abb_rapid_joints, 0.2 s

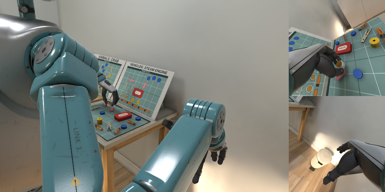R joints -28 47 43 132 57 -73 9, 351 -444 884, 0 0 -100, 100 0 0, 96, tips 15 -12 123, 21 106 124, 4 106 125. L joints 66 58 -73 92 92 -46 -35, 518 254 810, 1 0 -100, -51 86 0, 24, tips 15 -27 124, 24 -66 126, 6 -64 125. Torso joints 266. Base. Camera -80 -613 1242, 67 66 -34, 71 -70 4
T_ROB_R: MoveAbsJ [-28.2,47.0,43.4,132.1,57.4,-72.6,8.5], vmax, fine, tool0;
T_ROB_R: g_MoveTo 96.0;
T_ROB_R: Set_thumb [15.0,-11.9,123.1];
T_ROB_R: Set_index [21.2,105.6,124.3];
T_ROB_R: Set_middle [4.0,106.2,125.3];
T_ROB_L: MoveAbsJ [65.5,57.5,-73.2,92.3,92.3,-46.1,-35.2], vmax, fine, tool0;
T_ROB_L: g_MoveTo 23.6;
T_ROB_L: Set_thumb [14.7,-26.6,123.9];
T_ROB_L: Set_index [24.3,-65.9,125.5];
T_ROB_L: Set_middle [6.0,-64.5,124.5];
Set_torso [265.9];
Set_base [0.0,0.0,0.0];

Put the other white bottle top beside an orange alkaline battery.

T_ROB_R: MoveAbsJ [-28.2,47.0,43.4,132.1,57.3,-72.6,8.6], vmax, fine, tool0;
T_ROB_L: MoveAbsJ [61.5,65.8,-72.8,102.1,91.8,-43.1,-33.7], vmax, fine, tool0;
T_ROB_L: g_MoveTo 7.9;
T_ROB_L: Set_thumb [15.7,-39.6,121.0];
T_ROB_L: Set_index [22.2,-56.8,123.1];
T_ROB_L: Set_middle [5.9,-59.3,122.7];
Set_base [0.0,0.2,0.0];
